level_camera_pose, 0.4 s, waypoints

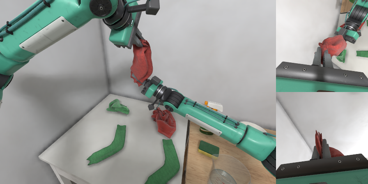R -12 232 556, -80 -40 46, -49 -2 -87, 4. L 6 72 459, 40 55 73, -28 83 -48, 6. Base. Head 12 30. Camera 1402, 0 50 86, 100 0 0
R497558389420460546451498413004 L502518365540555573472583452006 B500500500 E500500

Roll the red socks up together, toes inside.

R501560393422462550453484413004 L499529361542557571471582451005 E500501
